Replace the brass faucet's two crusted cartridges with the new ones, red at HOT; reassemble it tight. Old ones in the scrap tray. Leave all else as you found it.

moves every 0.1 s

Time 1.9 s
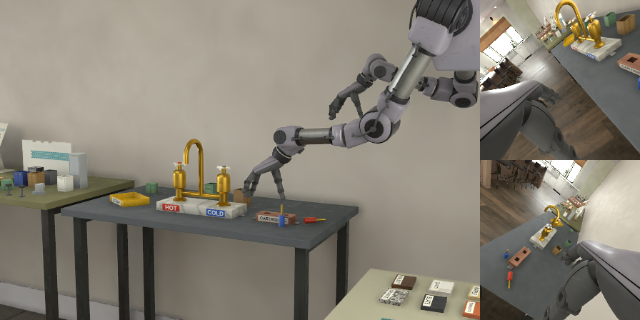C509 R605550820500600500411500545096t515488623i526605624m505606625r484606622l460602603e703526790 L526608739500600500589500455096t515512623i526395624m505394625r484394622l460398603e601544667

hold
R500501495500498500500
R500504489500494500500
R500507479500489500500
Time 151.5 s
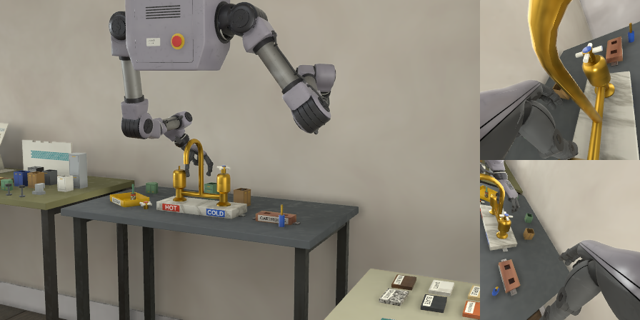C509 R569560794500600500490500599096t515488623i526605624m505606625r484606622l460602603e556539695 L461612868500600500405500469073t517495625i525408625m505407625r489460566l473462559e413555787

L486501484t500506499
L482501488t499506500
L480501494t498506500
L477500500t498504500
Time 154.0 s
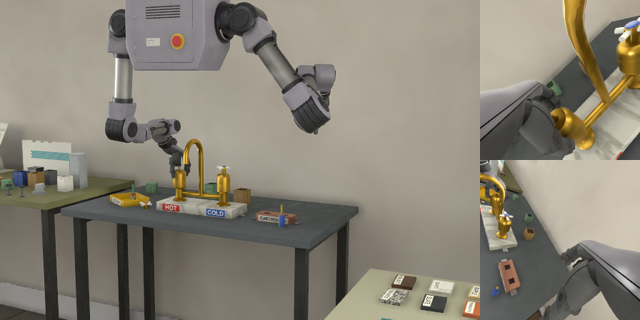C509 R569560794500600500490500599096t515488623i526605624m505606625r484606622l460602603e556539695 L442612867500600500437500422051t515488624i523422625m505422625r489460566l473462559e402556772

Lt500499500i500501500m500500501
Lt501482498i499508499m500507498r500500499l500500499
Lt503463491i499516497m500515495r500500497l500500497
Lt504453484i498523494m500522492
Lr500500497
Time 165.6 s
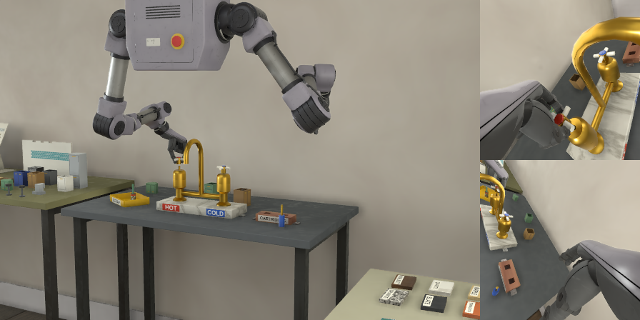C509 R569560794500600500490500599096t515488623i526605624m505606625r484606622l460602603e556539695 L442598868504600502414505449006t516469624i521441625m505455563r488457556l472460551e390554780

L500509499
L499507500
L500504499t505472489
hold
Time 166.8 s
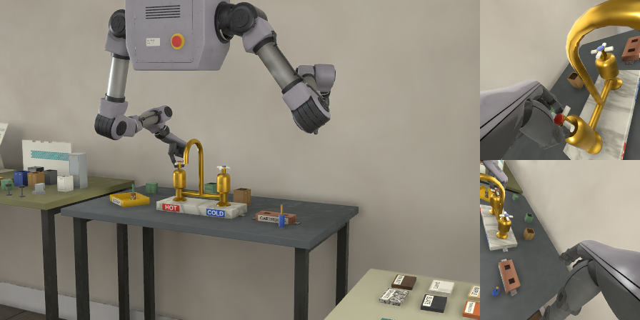C509 R569560794500600500490500599096t515488623i526605624m505606625r484606622l460602603e556539695 L442602867504600503414505449006t515469624i521441625m505455563r488457556l472460551e391554780

L500501500
hold
Lt503479493i498520491
Lt501493498i499507497
Lt500501500i500499500
hold
Lt500501500
L500501500i500500499
Lt500502500i500498500
Lt501506500i501492500m500501503r500501503l500501502
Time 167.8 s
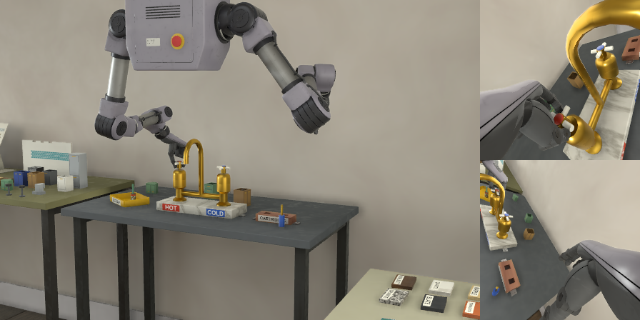C509 R569560794500600500490500599096t515488623i526605624m505606625r484606622l460602603e557539695 L442602867504600502414505449010t515472624i522438625m505455563r488457556l472460551e392554780

Lt501508500i501490500m500501507r500502506l500501504
Lt500504500i501494500m500502507r500503507l500501504
Lm500500506r500502506l500501505
Lm500500505r500501504l500501504
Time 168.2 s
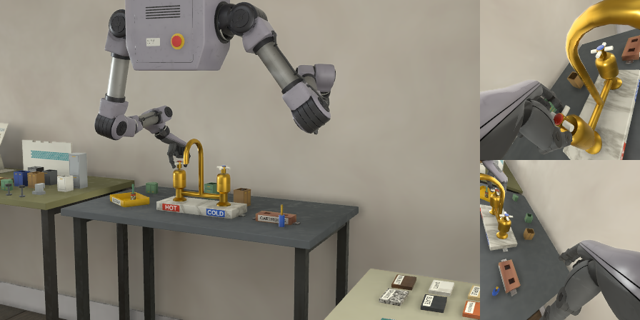C509 R569560794500600500490500599096t515488623i526605624m505606625r484606622l460602603e557539695 L442603867504600502414505449020t515478624i523430625m505457569r489460562l473461555e392554780

L500499500t500499500m500499504r500500503l500501504
L500494500
L500487500
L499478500
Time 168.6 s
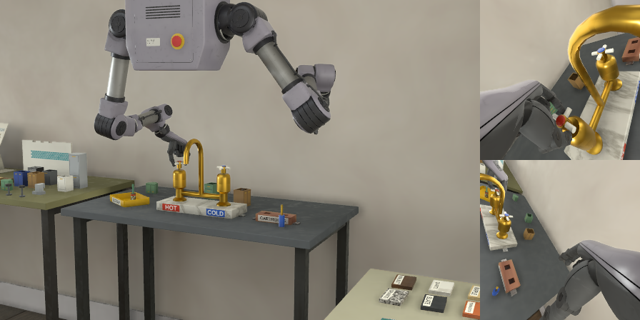C509 R569560794500600500490500599096t515488623i526605624m505606625r484606622l460602603e557539695 L442600867504600503414505449019t515477624i523430625m505456574r489460566l473462559e391554780

L497474499
L489483496
L483496494
L486507495
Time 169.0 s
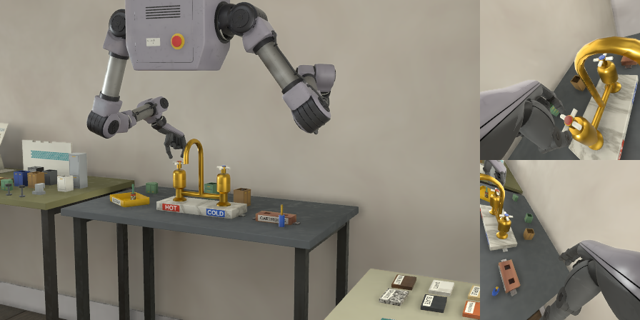C509 R569560794500600500490500599096t515488623i526605624m505606625r484606622l460602603e557539695 L439592866504600503414505449019t515477624i523430625m505456574r489460566l473462559e383552780

L493513498
L498514498
L498512498
L497514497
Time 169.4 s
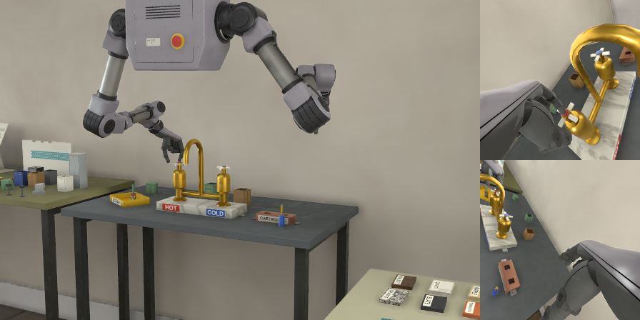C509 R569560794500600500490500599096t515488623i526605624m505606625r484606622l460602603e556539695 L436597865505600503414506449019t515477624i522431625m505456574r489460566l473462559e382551779

L497513496
L496513496
L496513496
Li500498502
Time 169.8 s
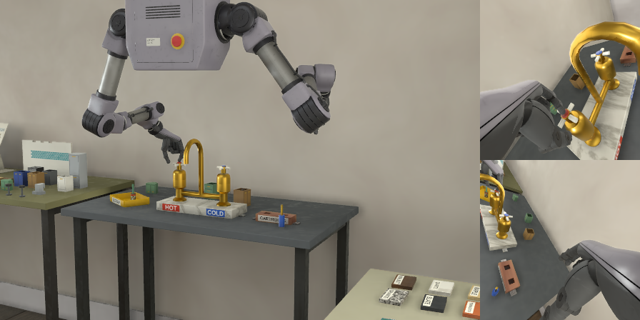C509 R569560794500600500490500599096t515488623i526605624m505606625r484606622l460602603e556539695 L437597866507600504414508449018t515477624i522432624m505456574r489460566l473462559e381551778

L496513496498499503500
Li500497502
hold
L496512496t500502500i501493502
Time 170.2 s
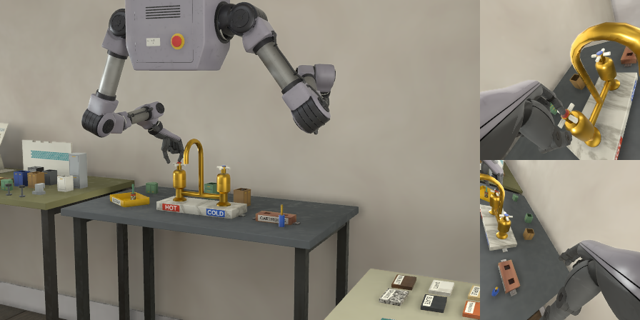C509 R569560794500600500490500599096t515488623i526605624m505606625r484606622l460602603e556539695 L437597866507600504415508448018t515477624i522432625m505456574r489460566l473462559e381551778

L496506496t500506500i501488502
L497496496t500509500i502483502
L499478497499500503500t500511500i502480500
L500459500t500511500i501486499
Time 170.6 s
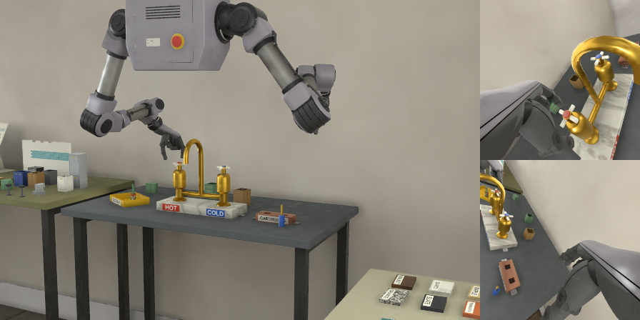C509 R569560793500600500490500599096t515488623i526605624m505606625r484606622l460602603e557539695 L436591864504600502415505448038t515487624i524413626m505456574r489460566l473462559e379551779

L498449501499500502500t500512500i501493499
L498447499498500503500t500512500i501496500
L497448497t500511500i501495500
L496451496499500502500t500511500i501492500
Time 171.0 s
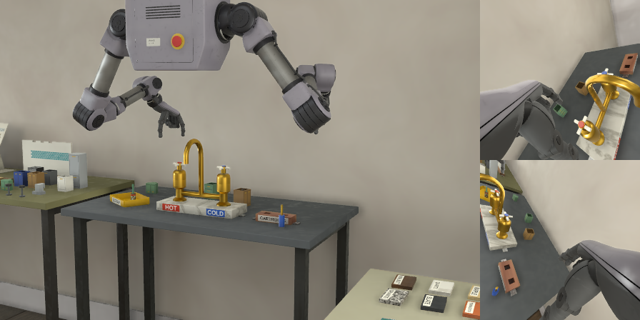C509 R569559794500600500490500599096t515488623i526605624m505606625r484606622l460602603e557539695 L434568863501600501415501448056t515502624i525405626m505456574r489460566l473462559e371546786

L496465496t500510499i501491499
L498478497t500509499i501492499
L499490498499500500500t500505499
hold
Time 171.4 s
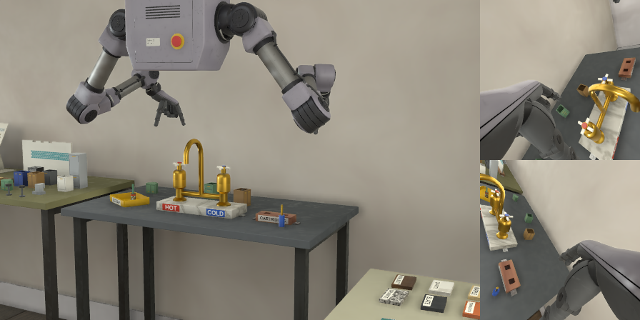C509 R569560794500600500490500599096t515488623i526605624m505606625r484606622l460602603e557539695 L433559862500600500415500448071t515512623i526395625m505456574r489460566l473462559e364540792

hold
hold
hold
L500500500 B500505500
B500515500
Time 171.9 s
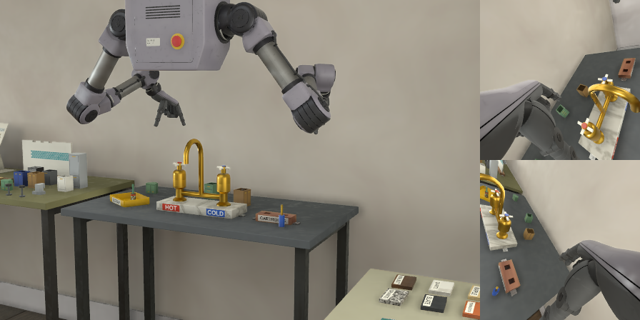C509 R569559794500600500490500599096t515488623i526605624m505606625r484606622l460602603e556539695 L433560862500600500415500448072t515512623i526395625m505456574r489460566l473462559e364540792

B500526500
B500536500
B501544500
B501551500
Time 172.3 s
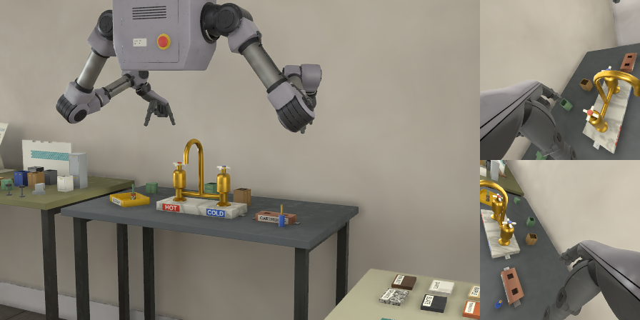C509 R556560800500600500490500599096t515488623i526605624m505606625r484606622l460602603e543539702 L420560869500600500415500448072t515512623i526395625m505456574r489460566l473462559e351540799

B500558500
B500562500
B501566500
B501568500
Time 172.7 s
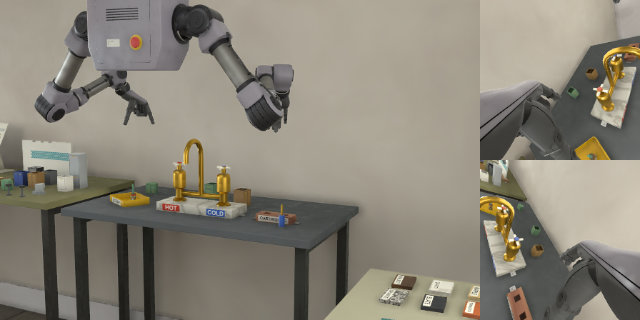C509 R532560812500600500490500599096t515488623i526605624m505606625r484606622l460602603e519539714 L396560881500600500415500448072t515512623i526395625m505456574r489460566l473462559e327540811

B500568501
B500565501
B500560500
B501556500
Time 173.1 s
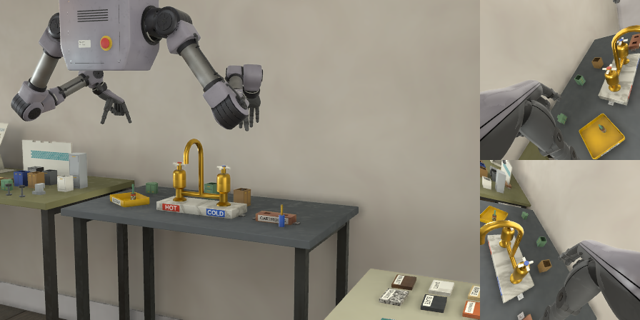C509 R509560824500600500490500599096t515488623i526605624m505606625r484606622l460602603e494539727 L373560892500600500415500448072t515512623i526395625m505456574r489460566l473462559e302540823

B501550500
B500541500
B500531500
B500522500
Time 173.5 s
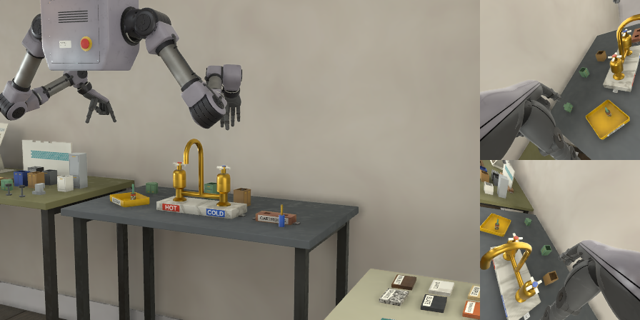C509 R490560834500600500490500599096t515488623i526605624m505606625r484606622l460602603e477539735 L354560902500600500415500448072t515512623i526395625m505456574r489460566l473462559e285540832

B500512500
hold
hold
hold
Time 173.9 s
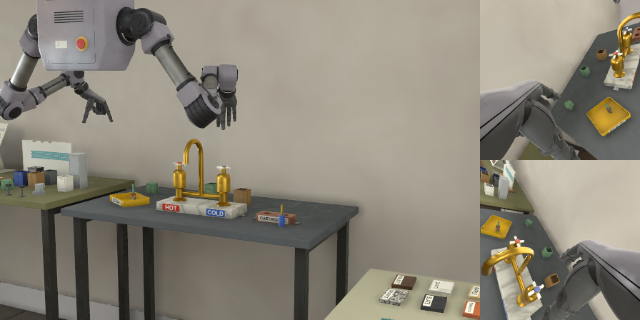C509 R487560835500600500490500599096t515488623i526605624m505606625r484606622l460602603e475539737 L351560904500600500415500448072t515512623i526395625m505456574r489460566l473462559e282540833

hold
hold
Rm500499500
Rm500485500r501492501l500499501
Rm500453485r503462496l504480506
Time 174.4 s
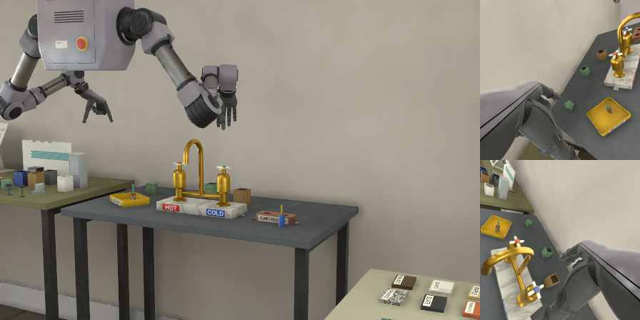C509 R487560835500600500490500599096t515488623i526605624m505602625r484604622l460602603e475539737 L351560904500600500415500448072t515512623i526395625m505456574r489460566l473462559e282540833

Ri500499500m500445465r505438470l511449497
Rm500459453r504447450l512439470
Rm500483465r501473454l507460452
Rm500495483r500495474l502486463
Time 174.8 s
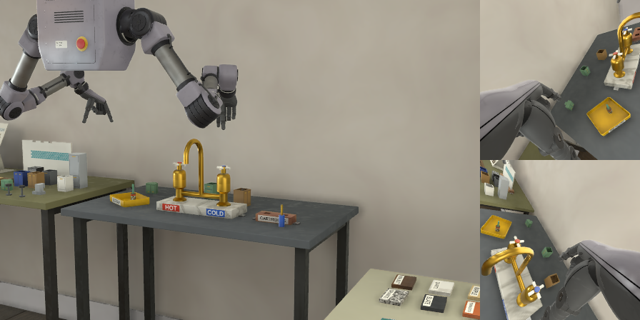C509 R487560835500600500490500599072t515488623i526604625m505545580r489540577l473537578e475539737 L351560904500600500415500448072t515512623i526395625m505456574r489460566l473462559e282540833

Rr500500491
Rr500501496l500500495
R500503502t500503501i499492501m500500499l500501497
R501509505t500507501i499489501
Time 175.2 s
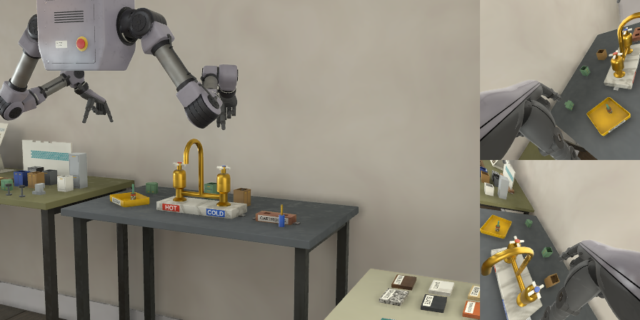C509 R487560835500600500490500599070t515488623i526602625m505544575r489540567l473537560e474539737 L351560903500600500415500448072t515512623i526395625m505456574r489460566l473462559e282540833

R502519509501500500500t500510501i499488501r500500499
R503531514502501500500t500510500i499490500
R503541516502501500500t500510500i499489500
R503547515502500500500t500510500i499489500
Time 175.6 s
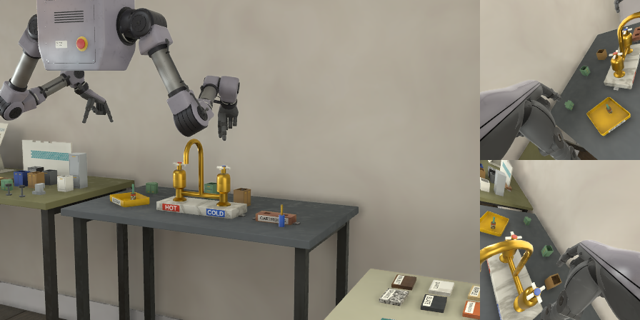C509 R488573841499600502490498600049t515501624i524587626m505544574r489540566l473537560e463548745 L351560904500600500415500448072t515512623i526395625m505456574r489460566l473462559e282540833

R502546510502500500500t500511500i499490500
R501540505t500511500i500495500
R500533502501501499500t500504500i500496500
R500523500t501517498i499482496m500500498r500500498l500500498
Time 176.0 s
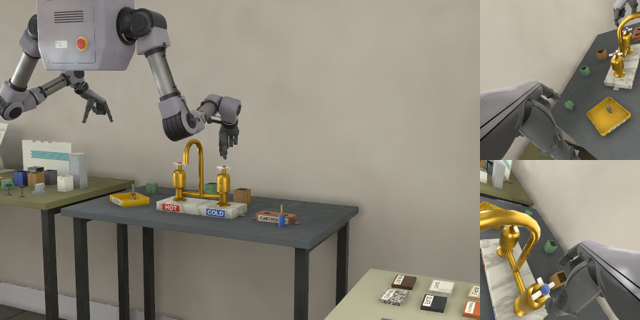C509 R489590844499600504491496599033t515513624i523578626m505544574r489540566l473537560e454552749 L351559904500600500415500448072t515512623i526395625m505456574r489460566l473462559e282540833

R500514499t499500500i500499500m500499500r500500501l500500499
R501505500500500500500t499501500m500500501r500500501l500500501
Ri501509502m500500501r500500501l500500501
hold
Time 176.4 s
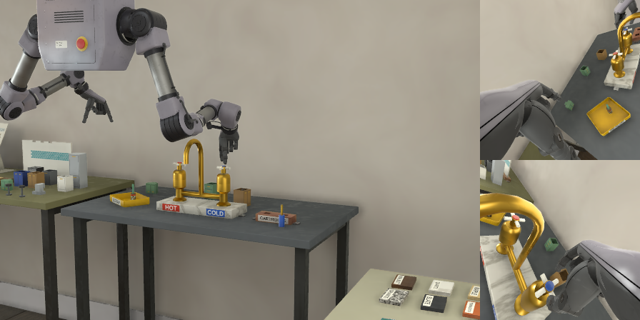C509 R489594844499600504491496599028t515516624i523576626m505543574r489540566l473537560e452552749 L351560904500600500415500448072t515512623i526395625m505456574r489460566l473462559e282540833

hold
R499505499t501504500i500496500
R499511499t500506500i499494500
R499516499
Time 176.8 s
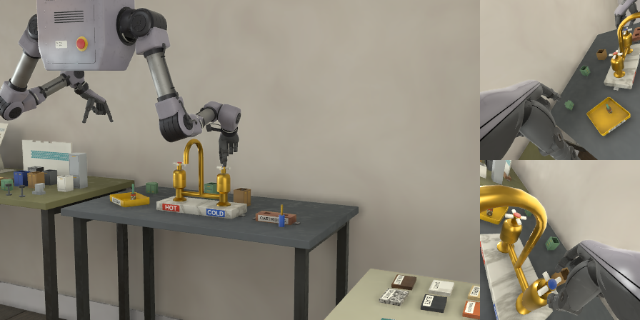C509 R489596844500600504491496599024t515519624i523573626m505543574r489540566l473537560e452553749 L351560904500600500415500448072t515512623i526395625m505456574r489460566l473462559e282540833

R500516500t500510499i499490498m500500499r500500499l500500499
R500515500t500499500i500499500m500501500r500500499l500501500
R500512500t500499500m500500501r500500501l500500501
R500507500m500500501r500500501l500500501
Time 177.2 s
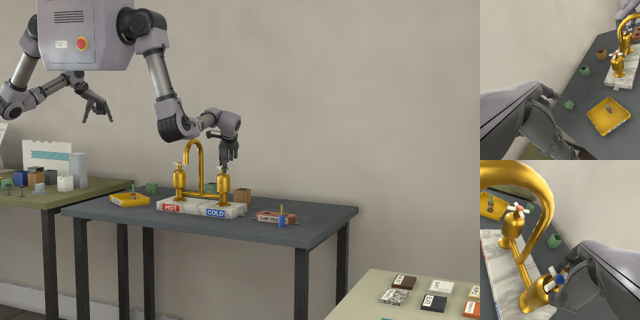C509 R489603844499600504491496599019t515522624i522570626m505544575r489540566l473538560e450553750 L351560904500600500415500448072t515512623i526395625m505456574r489460566l473462559e282540833

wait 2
Rt501501501i500497500
Rt500504501i499494500
Rt500505500
Rt500506500i500494500
